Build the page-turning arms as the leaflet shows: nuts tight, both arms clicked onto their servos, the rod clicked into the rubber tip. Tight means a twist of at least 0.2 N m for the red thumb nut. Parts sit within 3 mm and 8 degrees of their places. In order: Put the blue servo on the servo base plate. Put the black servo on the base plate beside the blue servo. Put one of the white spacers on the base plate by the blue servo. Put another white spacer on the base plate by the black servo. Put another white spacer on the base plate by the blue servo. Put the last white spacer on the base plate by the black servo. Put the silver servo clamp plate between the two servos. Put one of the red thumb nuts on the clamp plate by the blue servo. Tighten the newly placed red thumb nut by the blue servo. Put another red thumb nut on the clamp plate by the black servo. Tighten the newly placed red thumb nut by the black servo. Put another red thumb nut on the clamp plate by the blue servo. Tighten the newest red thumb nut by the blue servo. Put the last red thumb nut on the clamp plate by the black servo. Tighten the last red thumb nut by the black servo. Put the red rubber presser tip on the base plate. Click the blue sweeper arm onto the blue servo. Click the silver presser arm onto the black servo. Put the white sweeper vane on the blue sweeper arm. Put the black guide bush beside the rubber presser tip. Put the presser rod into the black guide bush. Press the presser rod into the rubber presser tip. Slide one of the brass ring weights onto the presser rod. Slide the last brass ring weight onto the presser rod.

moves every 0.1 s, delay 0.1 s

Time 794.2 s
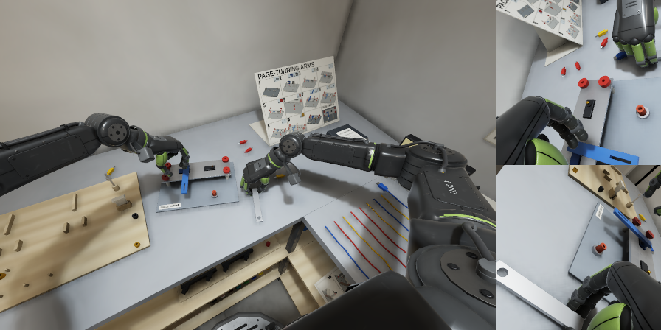C545 R504633357499600506401500489014t515531624i523561625m506561625r490540562l479539556e590569320 L442606356498600500436499423030t515476624i523430625m506430625r490460566l479461559e393544272 E477546

Rr500500497l500500498
Rr500500497l500500498
hold
R500497498r500501498l500501498
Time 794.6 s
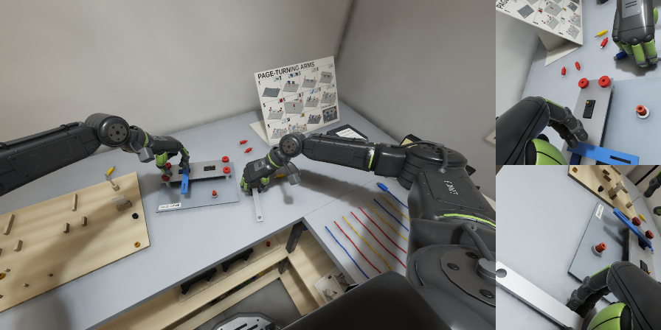C545 R504633357499600506401500489014t515531624i524561626m507561626r490540559l479540554e590568320 L442606356498600500436499423030t515476624i523430625m506430625r490460566l479461559e393544272 E477546

R500494498
R499487499
R499482499r500501499l500501499
R499480500
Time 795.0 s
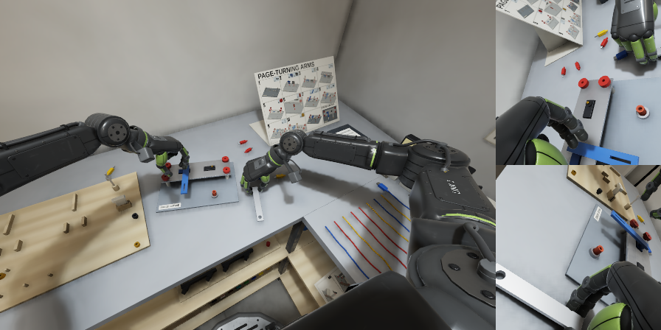C545 R504630356499600507401500489014t515531624i524561626m507561626r490541558l478541552e590568320 L442606356498600500436499423030t515476624i523430625m506430625r490460566l479461559e392544272 E477546

R499480499
R498478500r499501499
R496478501
R492482503
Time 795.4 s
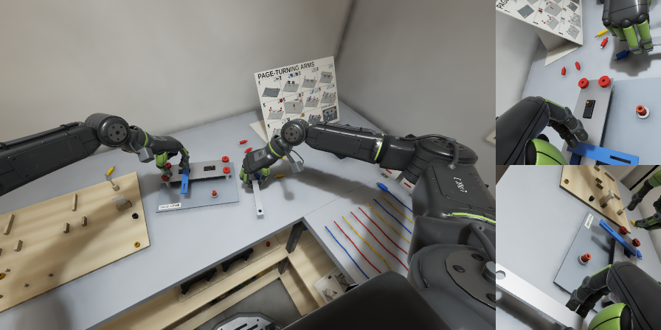C545 R504621357499600507401500489014t515531624i524561626m507561626r490542557l478542551e591565321 L442606356498600500436499423030t515476624i523430625m506430625r490460566l479461559e392544272 E477546

R488486505499500500500
R482490508498499500500 L499499499
R475493512497499500500
R468495516497499499500e463500519
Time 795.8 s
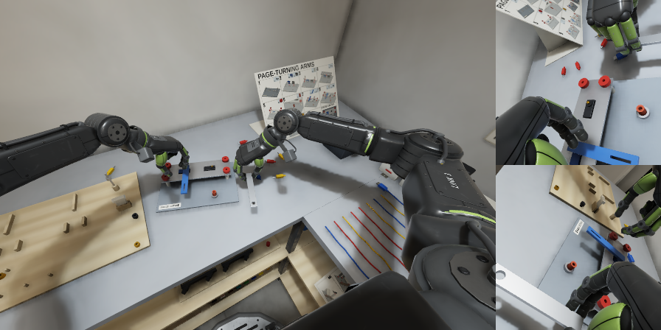C545 R497616360499600505401499488014t515531624i524561626m507561626r490542556l478542551e586564324 L442606356498600500436499423030t515476624i523430625m506430625r490460566l479461559e392544272 E477546

R461494520497499499500
R458493522497499499500
R457493521497499500500
R460493520498498500500
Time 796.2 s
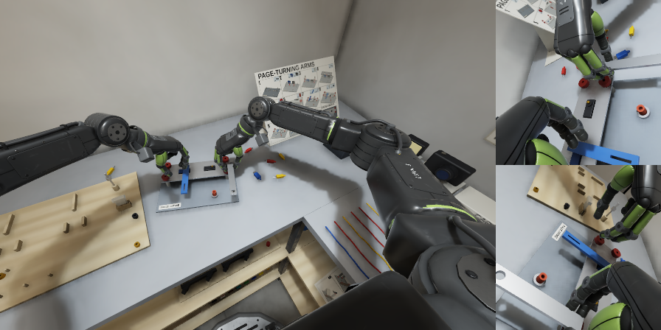C545 R478614370500600498401500486014t515531624i524561626m507561626r490542556l478542551e562564333 L442606356498600500436499423030t515476624i523430625m506430625r490460566l479461559e393544272 E477546

R466496517498498499500t503520494i498490497r500501499
R474501513498499499500
R482507508499500500500
R492509503
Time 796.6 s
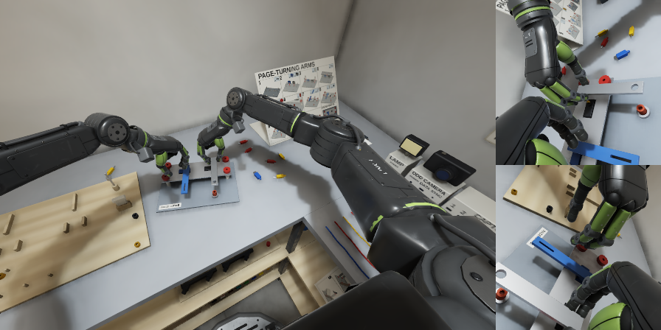C545 R467614376501600494401500484014t516531625i524561626m507561626r490543556l478542551e546564334 L442606356498600500436499423030t515476624i523430625m506430625r490460566l479461559e393544272 E477546

R499508500
R501504499
hold
hold
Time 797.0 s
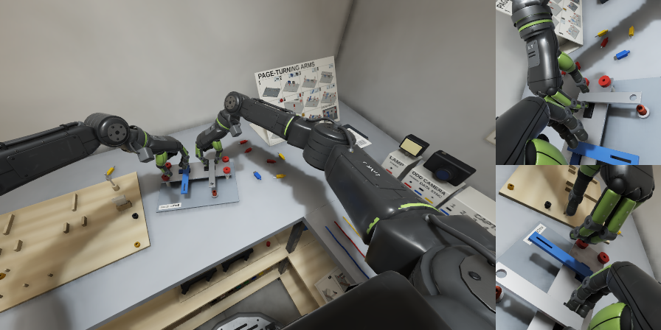C545 R466617377501600495401500484014t516531625i524561626m507561626r490543556l478542551e542565334 L442606356498600500436499423030t515476624i523430625m506430625r490460566l479461559e393544272 E477546

R500501499t503524491i498487495m499488495
R500503500500499500500t503531487i497484494m498485493
R500503499500498500500t504532486i497483493
R500502499500498501500m499485493
hold
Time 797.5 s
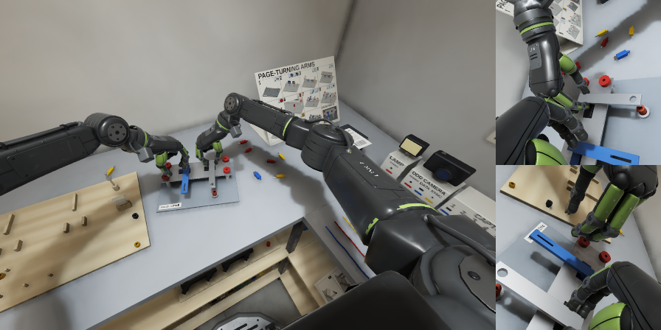C545 R466619377501600495401500483014t516532625i524561626m505561625r490543556l478542551e541566334 L442606356498600500436499423030t515476624i523430625m506430625r490460566l479461559e393544272 E477546

Rt503531486
hold
hold
R500500498
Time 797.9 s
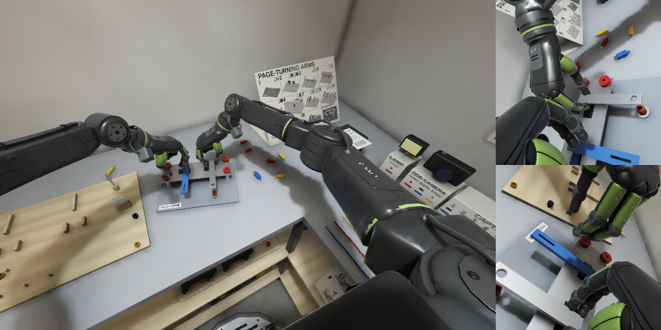C545 R465619377500600495402499482014t516532624i524561626m507561626r490543556l478542551e540566334 L442606356498600500436499423030t515476624i523430625m506430625r490460566l479461559e393544272 E477546

R500500498501499500500
R501500498
R501500499
R501501499
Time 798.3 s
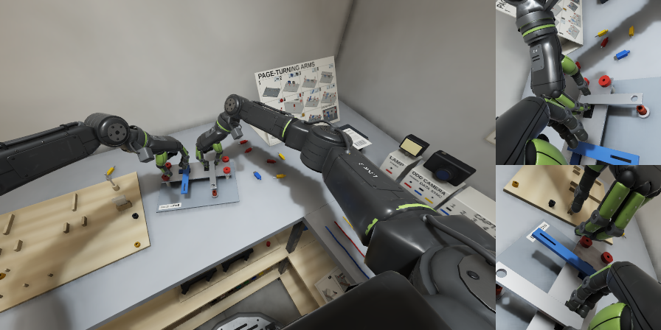C545 R466620377500600495402499481014t516532624i524561626m507561626r490543556l478542551e540567334 L442606356498600500436499423030t515476624i523430625m506430625r490460566l479461559e393544272 E477546

R500501498
hold
hold
hold
L508500497500507500500
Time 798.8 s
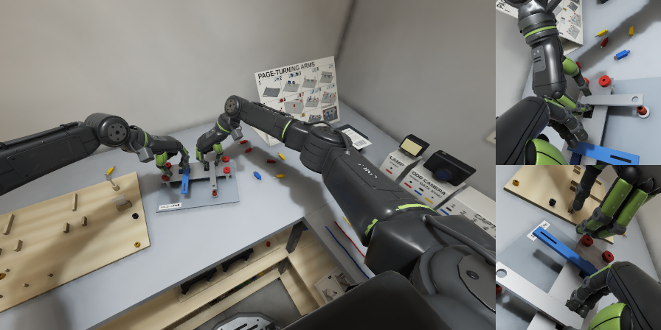C545 R466620377500600495402499481014t516532624i524561626m507561626r490543556l478542551e540567333 L442606356498600500436499423030t515476624i523430625m506430625r490460566l479461559e393544272 E477546

L516502495500514500500
L519503494500517500500
L518502494500517501500
L518502495500517500500e513508510
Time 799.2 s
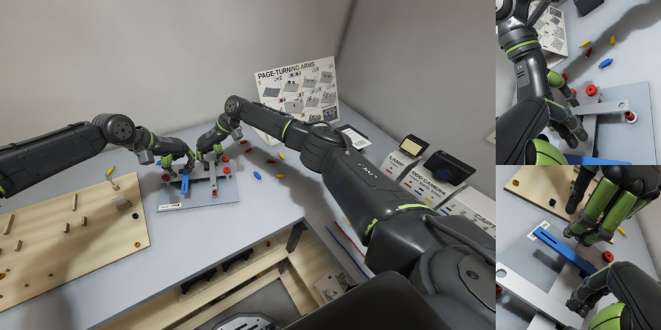C545 R466620377500600495402499481014t516532624i524561626m507561626r490543556l478542551e540567333 L447607355498600500424499435031t515476624i523430625m506430625r490460566l479461559e395548274 E477546

L519502495500517500500
L518503495500517500500
L518503495499517500500
L518503495499517500500
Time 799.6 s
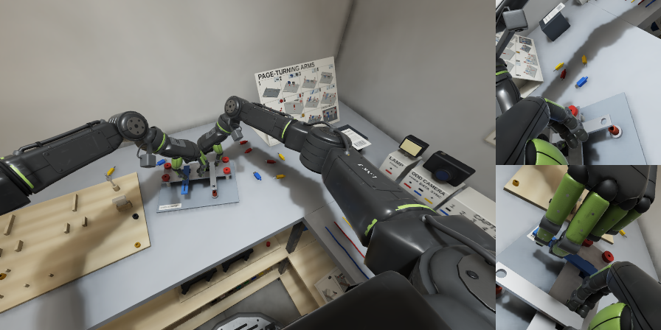C545 R465621377500600495402499481014t516532624i524561626m507561626r490543556l478542551e540567333 L455609353498600501410498457031t515476624i523430625m506430625r490460566l479461559e400552278 E477546

L519504495500516500500
L517506497500512500500
L515509500500508500500
L513511502
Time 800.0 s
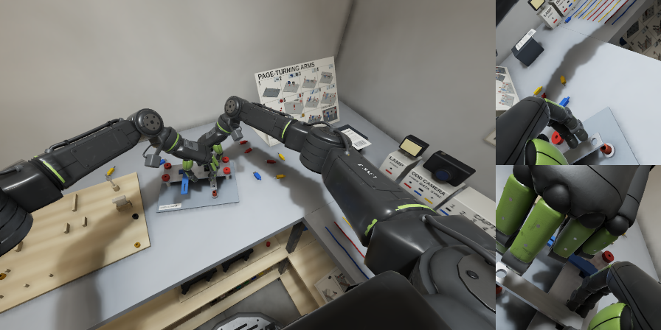C545 R465621377500600495402499481014t516532624i524561626m507561626r490543556l478542551e540567333 L463611352498600500402498479031t515476624i523430625m506430625r490460566l479461559e408555283 E477546

L512512503
L507508501
hold
hold
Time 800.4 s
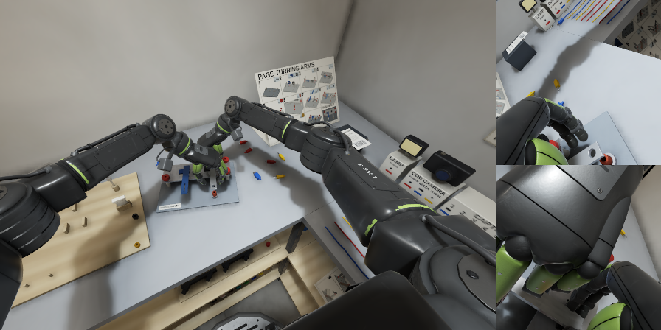C545 R465621377500600495402499481014t516532624i524561626m507561626r490543556l478542551e540567333 L468616353498600500402498483031t515476624i523430625m506430625r490460566l479461559e413559285 E477546

hold
hold
L502501499
L504505500501500499500
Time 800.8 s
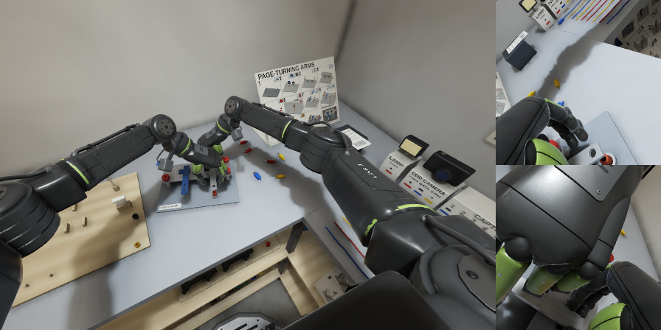C545 R465621377500600495402499481014t516532624i524561626m507561626r490543556l478542551e540567333 L468616353498600500402498482031t515476624i523430625m506430625r490460566l479461559e413559285 E477546

L504508499
L501508499500500499500e505504502
L500508499
L499506499
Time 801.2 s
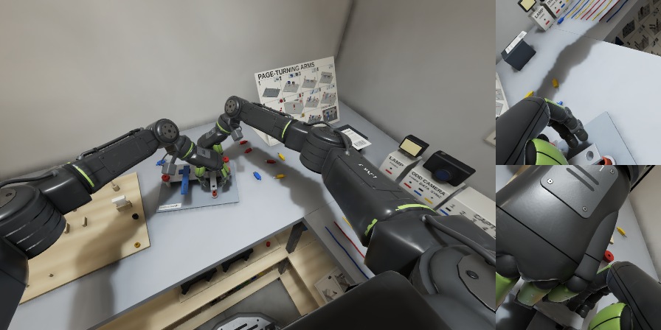C545 R465621377500600495402499481014t516532624i524561626m507561626r490543556l478542551e540567333 L469620354499600500402499482031t515476624i523430625m506430625r490460566l479461559e415560285 E477546

L500504498
L500502498
hold
hold
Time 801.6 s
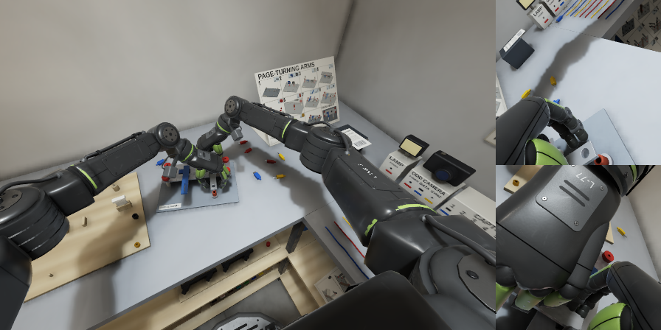C545 R465621377500600495402499481014t516532624i524561626m507561626r490543556l478542551e540567333 L469622354499600500402499482031t515476624i523430625m506430625r490460566l479461559e415561285 E477546

hold
Lt500495500i500505500m500505500
hold
Li500505500m500506500
Lt500496500i500505500m500506500
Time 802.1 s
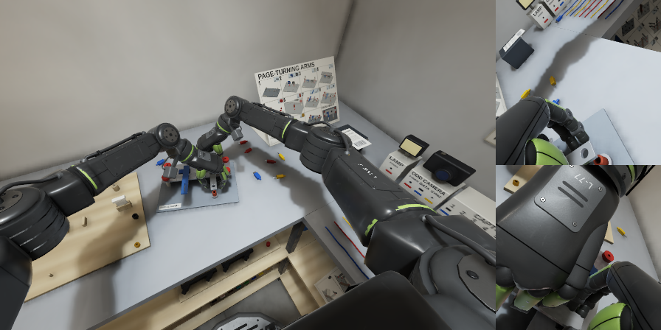C545 R465621377500600495402499481014t516532624i524561626m507561626r490543556l478542551e540567333 L469622354499600500402499482022t515472624i523434625m506435626r490460566l479461559e415562285 E477546

Lt500496500i500505500m500505500
Li500505500m500506500
Lt500501500m500500499
Lt501495498i500502499m500503498
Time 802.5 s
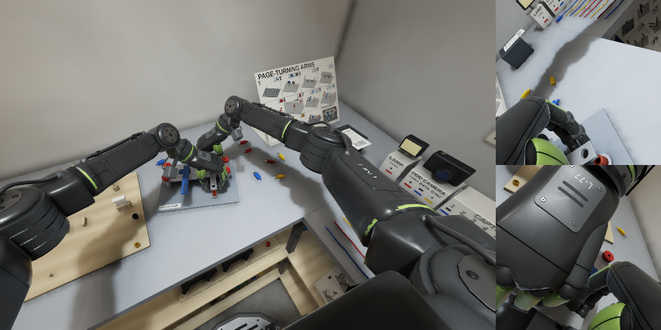C545 R465621377500600495402499481014t516532624i524561626m507561626r490543556l478542551e540567333 L469622354499600500402499482017t515471625i524439626m506439626r490460566l479461559e415562285 E477546

Lt501490497i499503498m500504497r500500497l500500498
Li499502499
Lr500500497l501500497
L499499499i500503499r500500497
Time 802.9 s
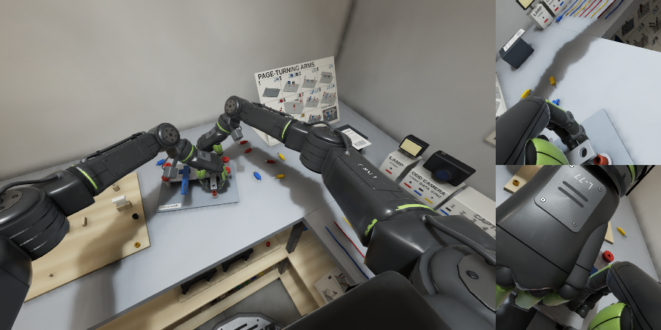C545 R465621377500600495402499481014t516532624i524561626m507561626r490543556l478542551e540567333 L469622354499600500402499482012t515467623i523440625m507441624r490460563l479461557e415562285 E477546

Lt500497500i500503499l501499498
Lt500498500m500502500r500500497l500500498
L500499498r500500497l500500498
Lt500497499i500503499l500500498
Lt500496499m500502500r500499497l500499498
Lt500498500i500501500m500501500r500500499l500500499
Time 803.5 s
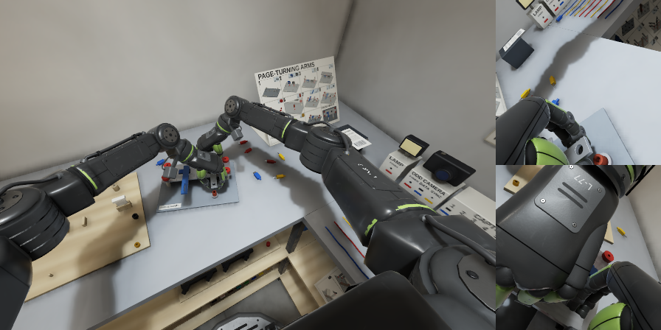C545 R465621377500600495402499481014t515532624i524561625m507561626r490543556l478542551e540567333 L469622354499600500402499482007t515464623i524442624m507443624r490460559l479460553e415562285 E477546

Lt500501500i500499500m500499500r500500501l500500501
Lt500503500i500497500m500497500
Lt500503500i500497500m500496500
hold
hold
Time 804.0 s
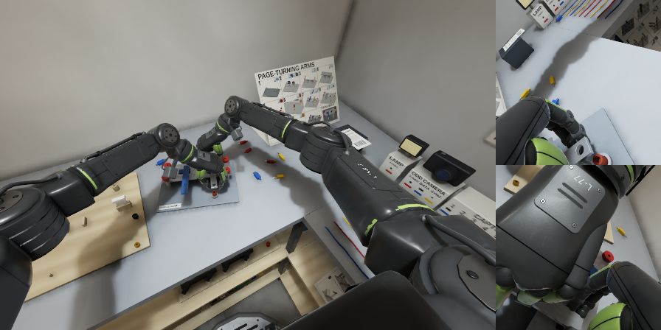C545 R465621377500600495402499481014t515532624i524561625m507561626r490543556l478542551e540567333 L469622354499600500402499482013t515467623i524439624m507440624r490460559l478460554e415562285 E477546

hold
hold
hold
L499498498
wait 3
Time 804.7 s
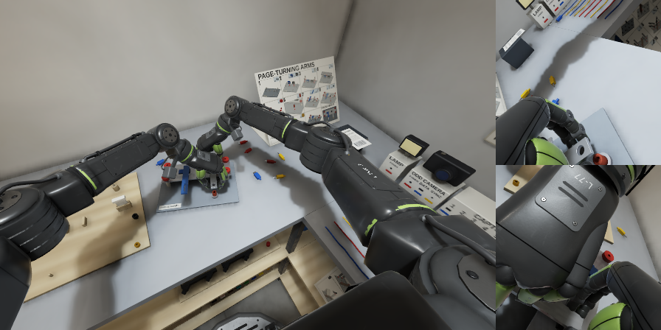C545 R465621377500600495402499481014t516532624i524561625m507561626r490543556l478542551e540567333 L469622354499600500402499482015t515468623i524438624m507439624r490460560l478460554e415562285 E477546

Lt500502500i500498500m500498500
hold
Li500499500
hold
L499499499
L497499498
L497500498
hold
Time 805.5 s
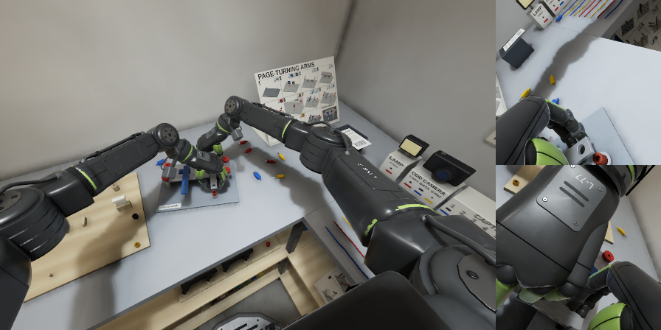C545 R465621377500600495402499481014t516532624i524561626m507561626r490543556l478542551e540567333 L469622354499600500402499482018t515470623i524437625m507437625r490460560l478460554e414562285 E477546

hold
hold
Lt500503500i500497500m500496500r500500502l501501502
Lt500504501i500496501r500499504l501501504
Ll500501504
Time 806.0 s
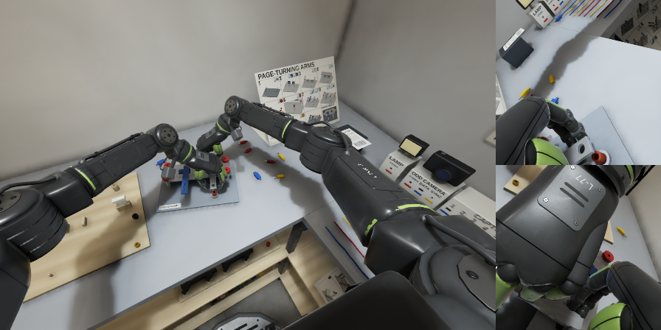C545 R465621377500600495402499481014t516532624i524561626m507561626r490543556l478542551e540567333 L468623354499600500402499482019t515470623i524436625m507436625r490460560l479460554e414562285 E477546

Lm500498501r500499503l500500503
Lt500501500i500499500r500500502
Lr500500502l500500501
Ll500500501
hold
Lr500500501
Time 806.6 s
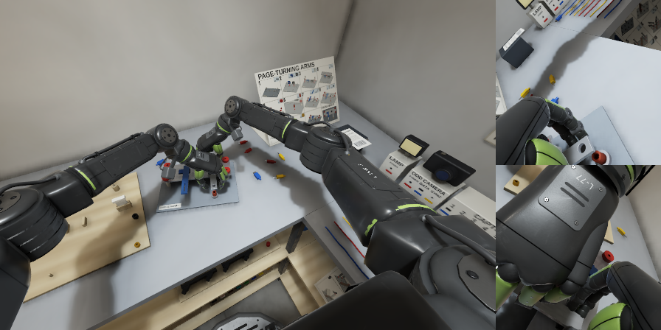C545 R465621377500600495402499481014t516532624i524561626m507561626r490543556l478542551e540567333 L468623354499600500402499482027t515474624i524432625m507432626r490460565l478461559e414562285 E477546

L500497498
L500496498
L499496499
hold
hold
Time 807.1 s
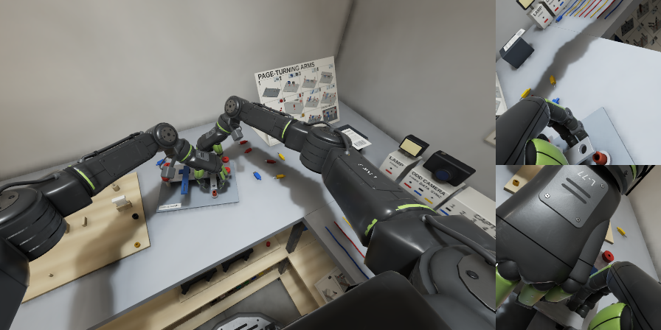C545 R465621377500600495402499481014t516532624i524561626m507561626r490543556l478542551e540567333 L468622354499600500402499482027t515474624i524432625m507432626r490460566l478461559e414561285 E477546

Lm500501500
Lt501496499i500502499m500503499r500500499
Lt500498500i500503500m500503500r499500500
Lt500497500i500502500m500502499r500500499
Lt500494499i500503500m499503499r500500497l501500498
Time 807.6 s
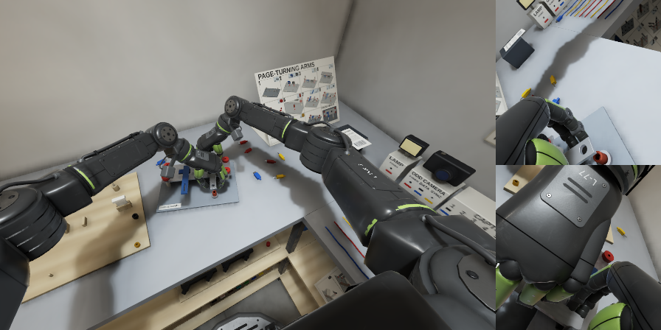C545 R465621377500600495402499481014t516532624i524561626m507561626r490543556l478542551e540567333 L468622354499600500402499482022t515472624i524434625m507434625r490460566l478461559e414561285 E477546

hold
Lt501494498i499503499m500504499r500500497l501499497
L500498498t500504501i500499500m500500501r500500502l500500502
Lt500505502m500499501r500500502l500500502
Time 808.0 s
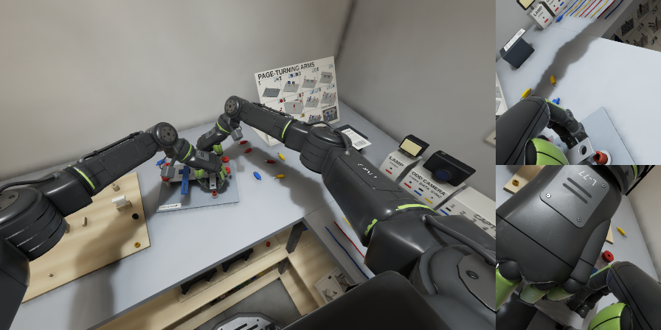C545 R465621377500600495402499481014t516532624i524561626m507561626r490543556l478542551e540567333 L468622354499600500402499482016t515467623i523436625m506436625r490460563l479460557e414561285 E477546

Lt500506502
Lt500502501r500500501l500500501
Lr500500501
R500500498 L499500499
R500502498 L499502499
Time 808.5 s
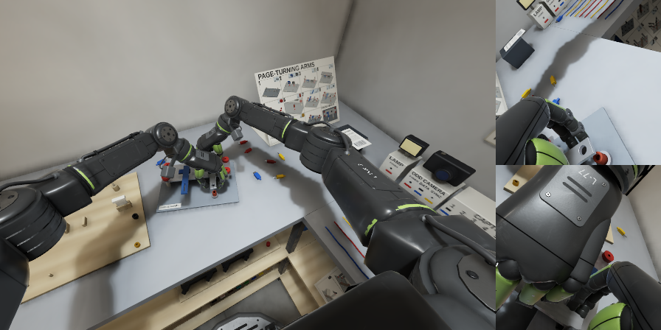C545 R465621377500600495402499481014t516532624i524561626m507561626r490543556l478542551e540567333 L468622354499600500402499482023t515472625i524435625m506434626r490460566l479461560e414561285 E477546

R500503498 L500502498t500499499
R500503498 L500502498
R500503498
hold
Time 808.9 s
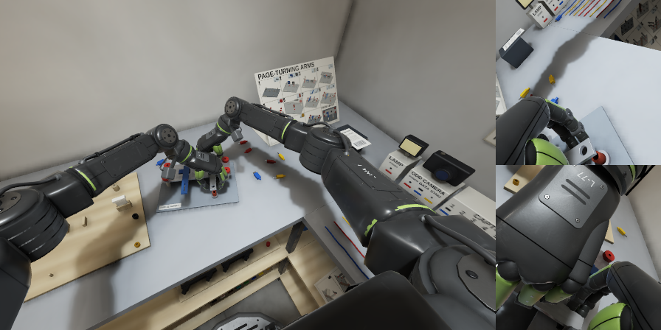C545 R465621377500600496402499481014t516532624i524561625m507561625r490543556l478542551e540568333 L468623354499600500402499482022t515471624i524435625m506434626r490460566l479461560e414562285 E477546

hold
R500504498
R500506498
hold
R501507498
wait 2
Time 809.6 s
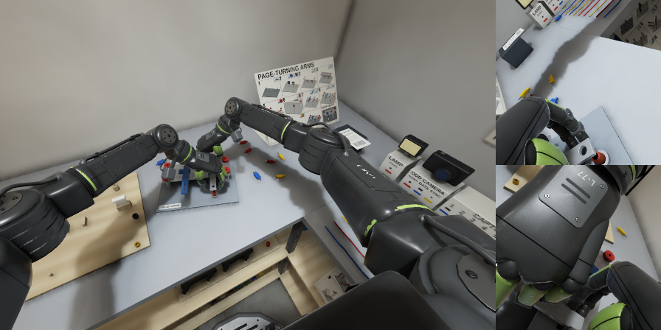C545 R465622378499600496402498481013t516532624i524560625m507560625r490543556l478542551e539568334 L468623354499600501402499482022t515471624i524435625m506434626r490460566l479461560e414562285 E477546

R501508498
R501509498
R501510498
R501510498
R501510498
hold
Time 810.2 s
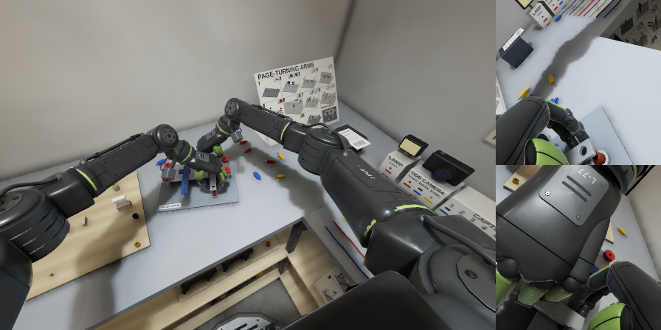C545 R465622378499600496402498481013t516531624i524560625m507560625r490543556l478542551e539568334 L468623354499600501402499482022t515471624i524434625m506434626r490460566l479461560e414562286 E477546

hold
R501504498t502529488i497486495m499487494
R501499498t502527490i497487496m499488495
R501498498t502526491i498488496
R501497498t502525491m498489495
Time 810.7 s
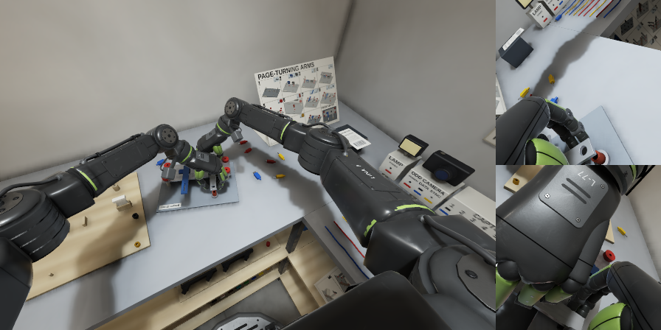C545 R465622378500600495402499481014t516531624i523560625m507560625r490543556l478542551e539568333 L468623354499600500402499482022t515471624i524434625m506434626r490460566l479461560e415562285 E477546

R501497498t502524492m499489496
R501496498i498489496
Rt502523492
Rm499489495
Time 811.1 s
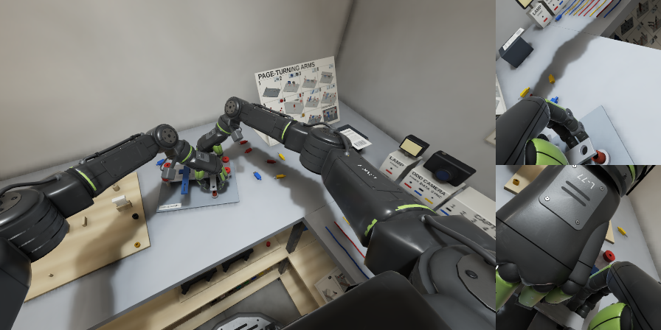C545 R466621377500600495402499481014t516531625i524561626m507560625r490543556l478542551e540568333 L468623354499600500402499482022t515471624i524434625m506434626r490460566l479461560e414562285 E477546

Rt501522492 Lm500501499
hold
R500497498t501517495i499491497m499492496 Lt500506500i500495500m500495499
R500498498t500506499i500497499m500497499 Li500494501m500494500
Rt500499500i500501500m500501500
Rt500497500i500503500m500503500 Li500499500m500498500
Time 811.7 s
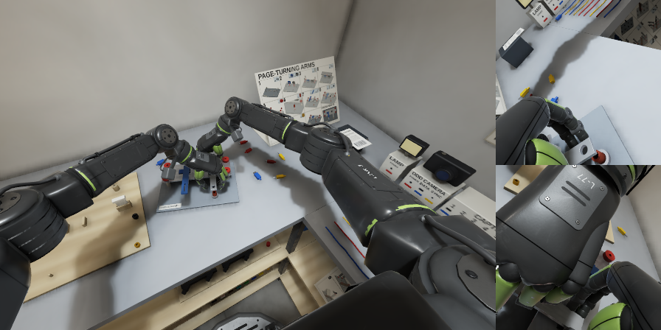C545 R465621377500600495402499481015t516530625i524561626m507561625r490543556l478542551e540568333 L468623353499600500402499482030t515475624i524431625m506431625r490460566l479461560e414562284 E477546

Rt500495500i500505500m500505500 L500497499
R500494498t500492499i500509499m500509499r500498504l501498502 L500485498
R500489499t500495500i499507500m500507500r500499504l501497503e499492502 L498472497
R500486499i499503500r500498507l500498505 L491468493500497500500e484480495
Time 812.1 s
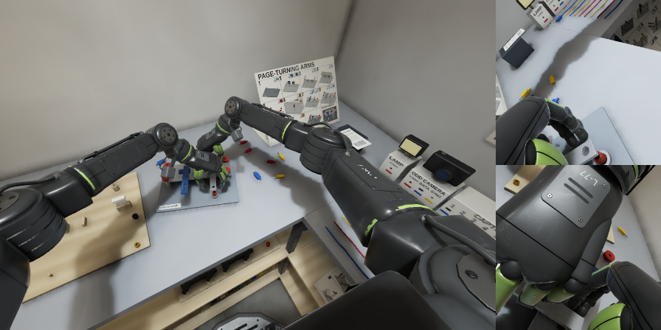C545 R465621377500600495402499481026t515525625i524567626m507566625r490542556l478541552e540567333 L468621353499600500402499482033t515477624i524430625m506429625r490460566l479461560e414561285 E477546

R499487498t500501500l500499504 L483470488500492500500
R499491498i500499500m500499500r500500504 L472473481500487500500
Rr500500502l501500502 L465477475500483499500
Rr500500502 L461478473500481499500e456480466
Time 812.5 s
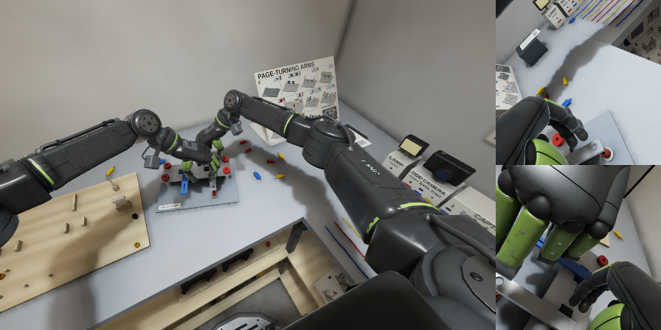C545 R465616377500600495402499481031t515523625i523570626m507570625r490540563l478539557e541564334 L461608349499600501404499471033t515477624i524430625m506429625r490460566l479461560e401552279 E477546

Rr500500502l501500502 L461477473499481500500e462479464
Rl500500502 L462476473499481500500e466479461
Rr500500501 L462478473500481500500e471481461
R501498498 L462477474500482500500e474484459
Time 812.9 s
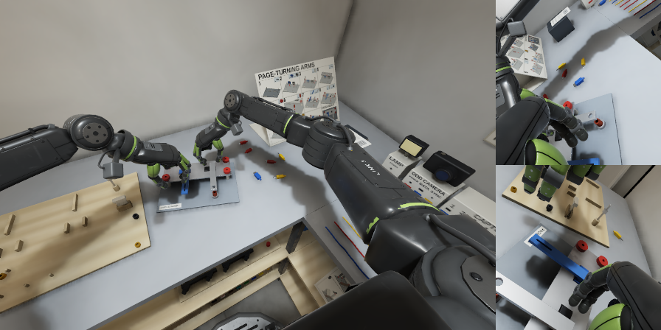C545 R466616377500600495402499481031t515524625i523570626m507570625r490541566l479539559e541564334 L444598338499600501417500445033t515477624i524430625m506429625r490460566l479461560e384543262 E477546

L462477474499482500500e478486459
L462478474499481500500e482487459
L462478473499481500500e484489456
L462478473500481500500e487492456
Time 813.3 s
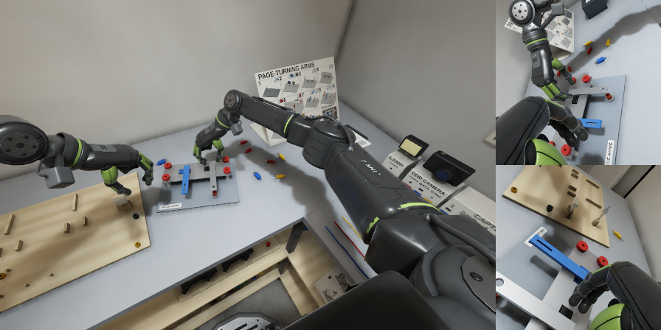C545 R466616377500600495402499481031t516524625i523570626m507570625r490540566l479539560e541564334 L427589326499600501436500423033t515477624i524430625m506429625r490460566l479461560e374536243 E477546

L462477474500481500500
L462477474499482500500
L462477475499482501500
L463478475499481501500
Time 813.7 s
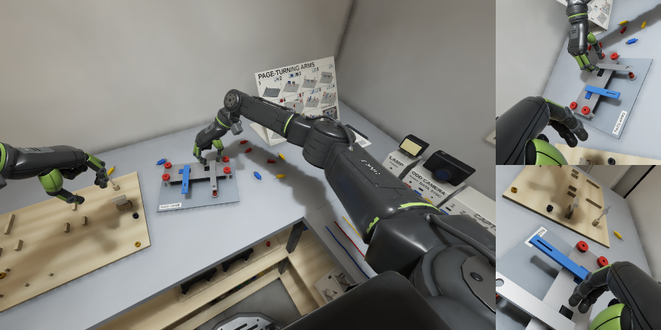C545 R466616377500600495402499481031t516524625i523570626m507570625r490540566l479539560e541564335 L408578313500600501464501407033t515477624i524430625m506429625r490460566l479461560e368534219 E477546

L463477474500481500500
L462477474500482500500
L462477474499481500500
L463477475499481501500
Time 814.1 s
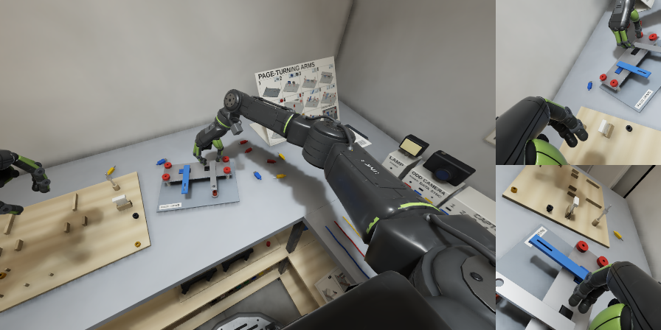C545 R466616377500600495402499481031t516524625i523570626m507570625r490540566l479539560e541564335 L393569304500600501488501401033t515477624i524430625m506429625r490460566l479461560e368536208 E477546

L463477475499481501500
L462477475500481500500
L462477474500481500500
L462477474499482501500
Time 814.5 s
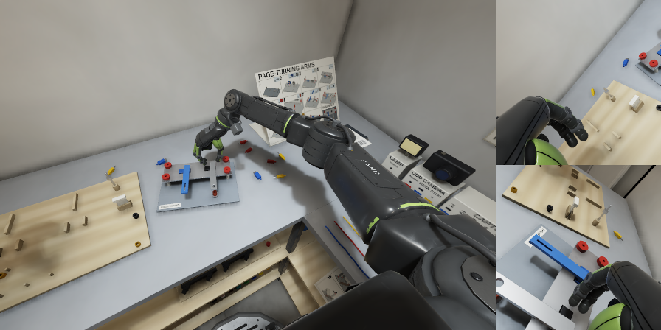C545 R466616377500600495402499481031t516524625i523570626m507570625r490540566l479539560e541564335 L376560292500600501518501402033t515477624i524430625m506429625r490460566l479461560e369539197 E477546

L465478476499483501500
L480486486500489501500
hold
L501498500
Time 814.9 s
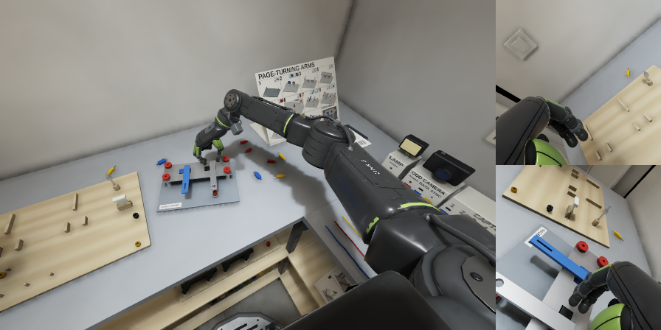C545 R466616378500600496402499481031t516524625i523570626m507570625r490540566l479539560e541564335 L362552283500600501540501408033t515477624i524430625m506429625r490460566l479461560e370540193 E477546

L502499500
hold
hold
L502499500
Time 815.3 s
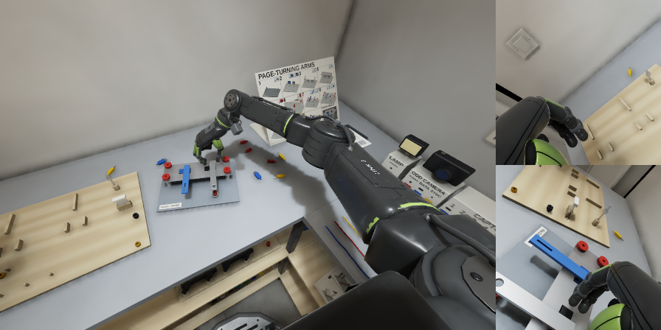C545 R466616377500600495402499481031t516524625i523570626m507570625r490540566l479539560e541564335 L362552283499600501540501408033t515477624i524430625m506429625r490460566l479461560e370540193 E477546

R502499500 L503498500
L503498500
hold
hold
R505496499500506500500
